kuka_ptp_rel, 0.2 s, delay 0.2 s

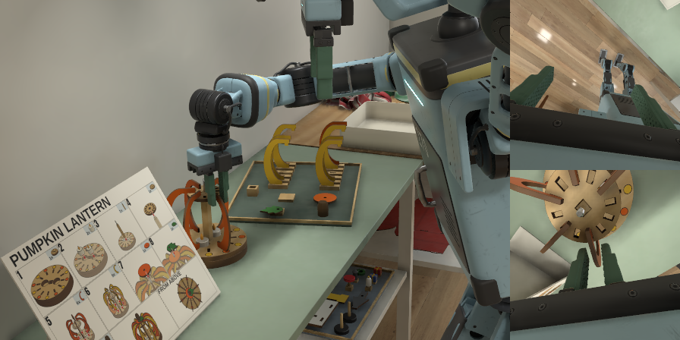R joints 89 33 -74 91 -104 97 -69, 515 -178 152, 0 -1 -100, -83 -55 0, 19. L joints 6 135 45 104 -38 102 -138, 323 288 530, 0 0 -100, 0 -100 0, 110. Torso joints 485. Base. Camera 407 1362 812, 1 -93 -36, -100 0 -5

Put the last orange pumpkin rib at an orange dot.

R: PTP_REL {A1 1.15, A2 0.54, A3 0.72, A4 0.90, A5 1.16, A6 1.47, A7 0.58}
